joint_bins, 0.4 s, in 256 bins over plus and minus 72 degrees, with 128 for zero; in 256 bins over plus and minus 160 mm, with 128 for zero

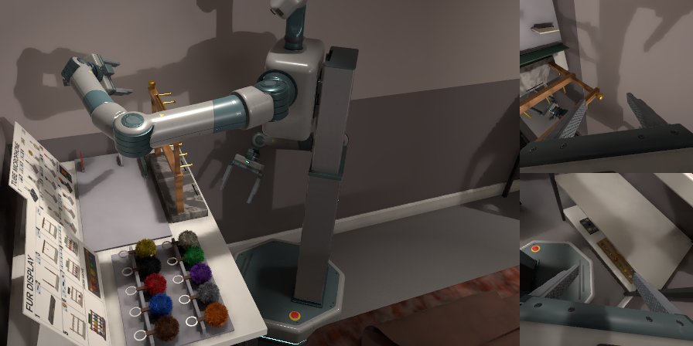R joints -32 10 -14 125 -150 69 -68, 260 -65 641, 24 55 -80, 96 -22 14, 128. L joints 85 48 -74 90 -39 63 -116, 638 116 1194, -5 -91 -41, 55 -37 75, 96. Torso joints 730. Base. Camera -170 1527 1828, 17 -82 -54, -97 -23 5

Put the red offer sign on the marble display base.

128 128 128 128 128 128 128 255 118 137 129 136 137 91 153 192 128 128 128 128
